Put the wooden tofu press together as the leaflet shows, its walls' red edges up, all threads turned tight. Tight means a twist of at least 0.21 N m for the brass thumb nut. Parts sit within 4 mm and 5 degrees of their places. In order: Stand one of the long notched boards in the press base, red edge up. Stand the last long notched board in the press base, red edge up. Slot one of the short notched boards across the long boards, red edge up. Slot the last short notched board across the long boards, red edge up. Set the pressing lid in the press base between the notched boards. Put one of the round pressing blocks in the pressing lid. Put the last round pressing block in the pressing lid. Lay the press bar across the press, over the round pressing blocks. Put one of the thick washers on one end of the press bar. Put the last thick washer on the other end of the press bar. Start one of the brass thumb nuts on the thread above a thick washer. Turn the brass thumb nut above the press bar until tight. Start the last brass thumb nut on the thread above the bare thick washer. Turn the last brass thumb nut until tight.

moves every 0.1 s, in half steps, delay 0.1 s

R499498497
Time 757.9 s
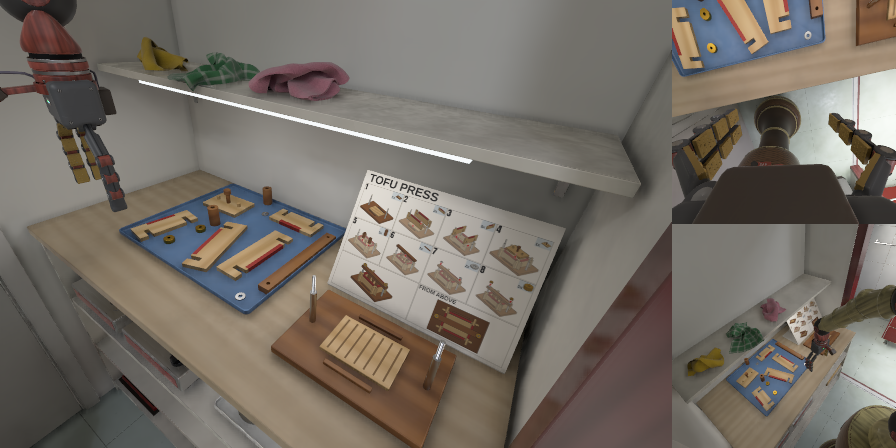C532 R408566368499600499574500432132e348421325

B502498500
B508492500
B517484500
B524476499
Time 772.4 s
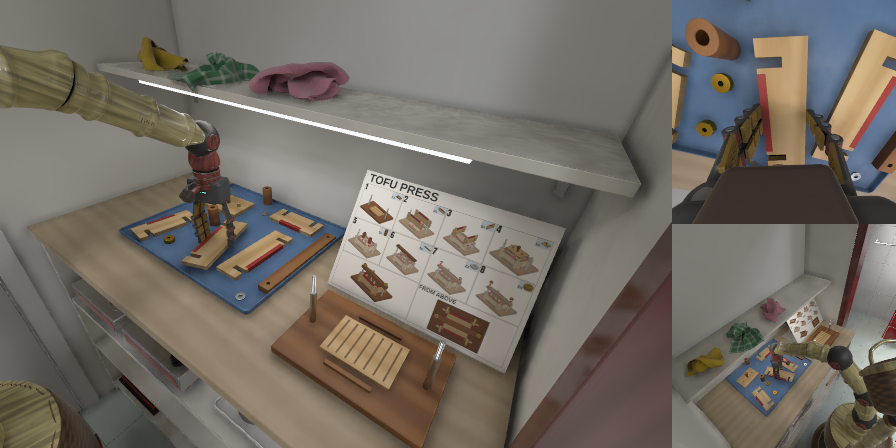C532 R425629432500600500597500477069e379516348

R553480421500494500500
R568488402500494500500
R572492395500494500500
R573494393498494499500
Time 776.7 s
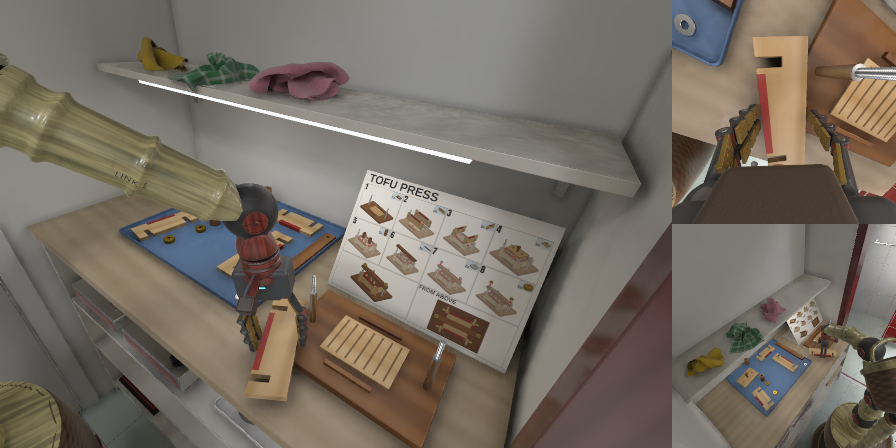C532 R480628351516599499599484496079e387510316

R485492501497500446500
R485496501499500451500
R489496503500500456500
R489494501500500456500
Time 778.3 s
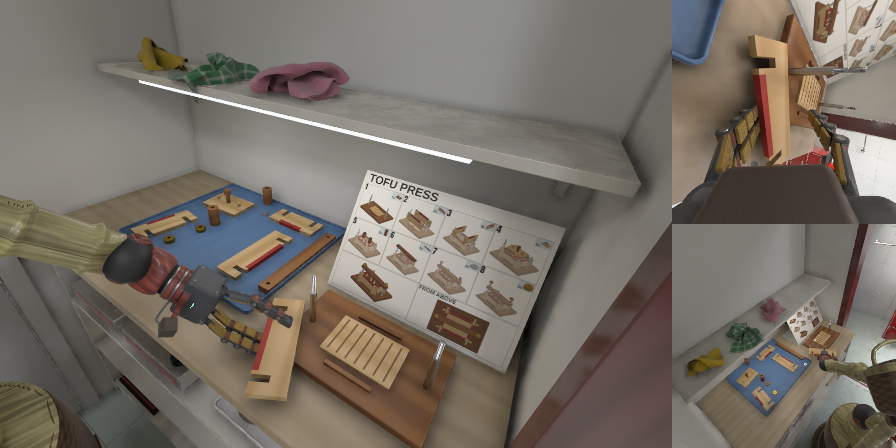C532 R477626351583555496555417498079e354525302

R501498496
hold
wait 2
R499494497500500500460
R501492498500500500460
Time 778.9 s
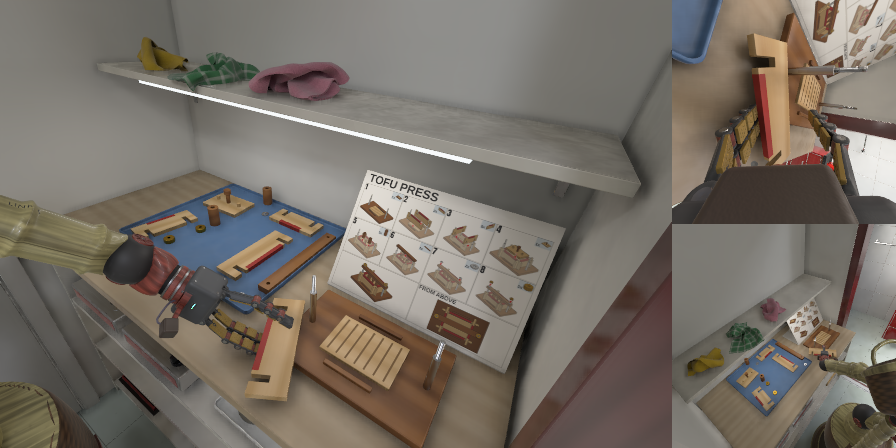C532 R478626351583555496555417498079e354525302

R501490498500500500460
R501490498
R501488498500500500460
R501488498500500500460
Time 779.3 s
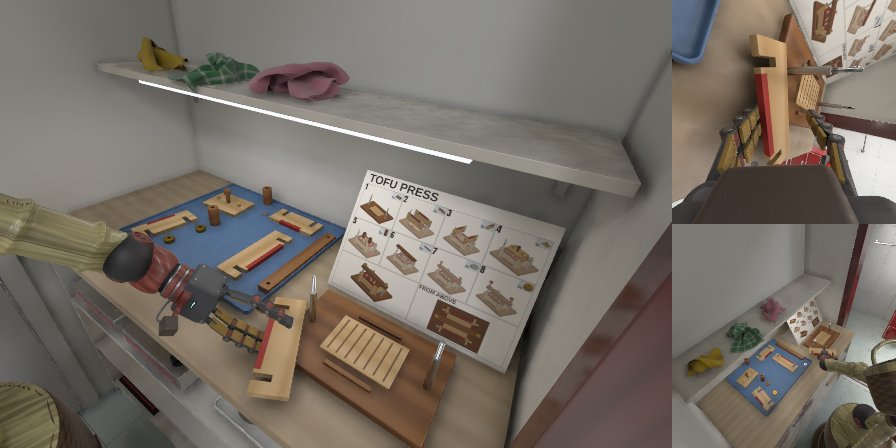C532 R478625351583555496555417498068e354525302

R503486499501500498460
R501492498500500500460
R501494498500500500460
R501496498500500500467
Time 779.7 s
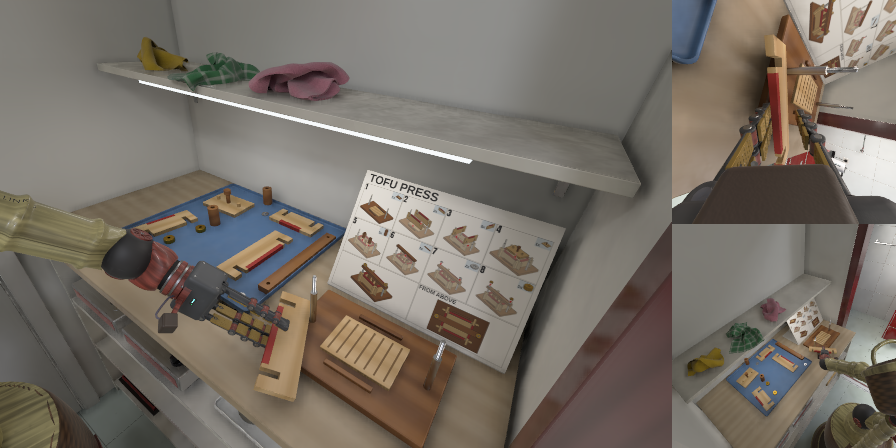C532 R478623351583555496555417498033e354524301

hold
hold
hold
R499476497
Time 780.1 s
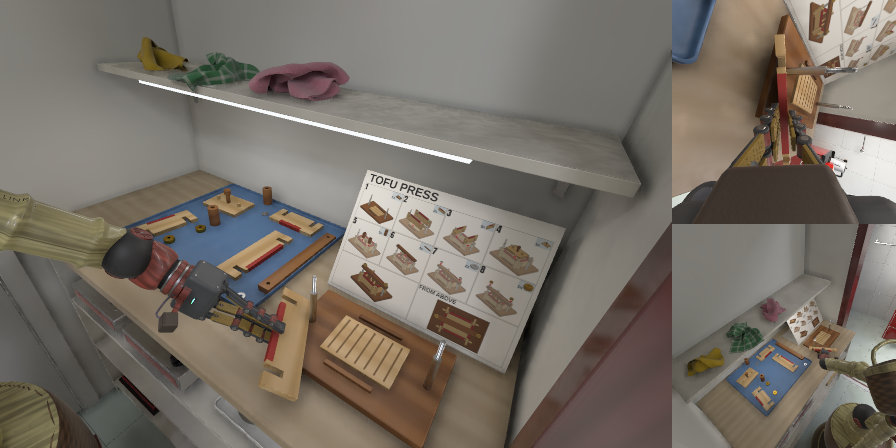C532 R478623351583555496555417498011e354524301

R499452497
R499420497
R499402497
R500390500
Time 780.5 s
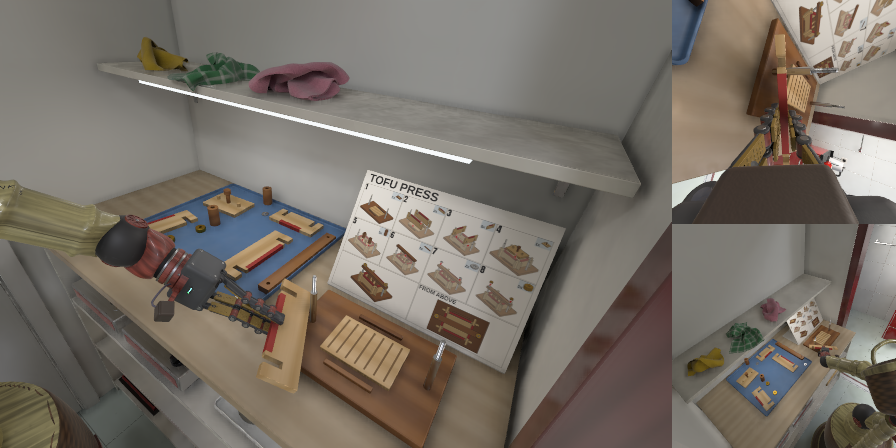C532 R478614351583555496555417498011e351520299

R500388500
R504390499499498502500
R513396498496494505500
R533418502489486515500
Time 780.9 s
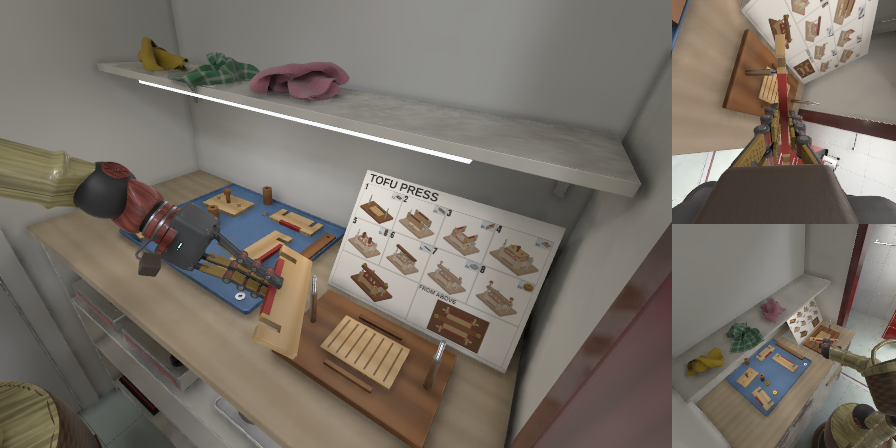C532 R478592351583556496556417499011e345513294

R553440507482478523500
R565456509480474529500
R565466507480470529500
R563470506481468527500
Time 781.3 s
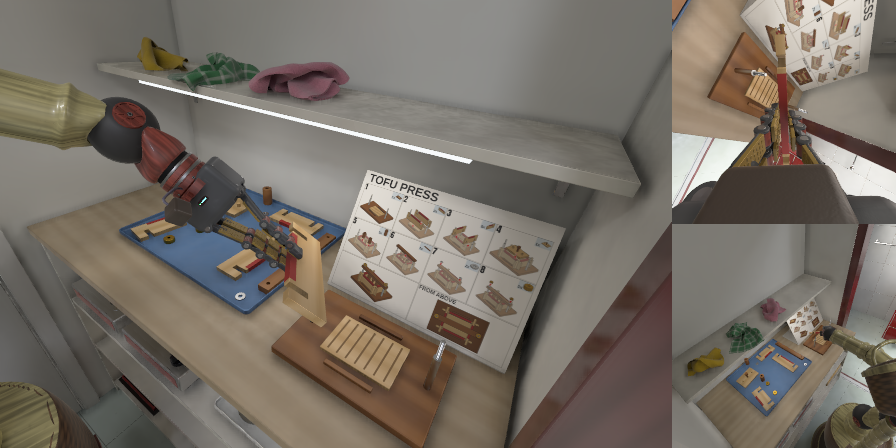C532 R488579353572569500568429515011e351505300

R568476505482462528500
R575480510483456532500
R582488512487452534500
R586496513489448532500
